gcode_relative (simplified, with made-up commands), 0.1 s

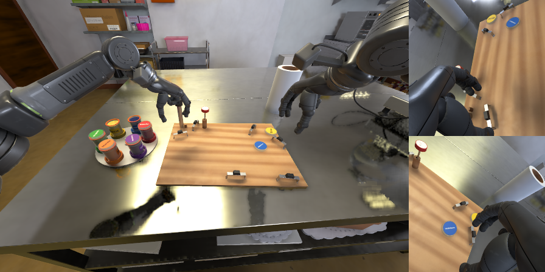R 493 -238 198, 0 0 -100, 100 -1 0, 61, tips 15 9 124, 24 85 125, 6 84 125, -10 40 66, -21 39 59. L 597 97 148, -1 1 -100, -50 87 1, 61, tips 15 -8 124, 24 -85 125, 6 -85 126, -10 -40 66, -21 -39 59. Base. Head 0 30. Camera 173 -5 416, 76 0 -65, 0 -100 0

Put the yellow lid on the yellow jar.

T1 G91 G1 X0.2 Y2.5 Z0.4 A0.0 B0.0 C0.0 S61.3
T2 G91 G1 X0.2 Y2.3 Z-0.4 A-0.1 B0.0 C0.0 S61.4
M100 (base) 1.0 -11.6 -0.3
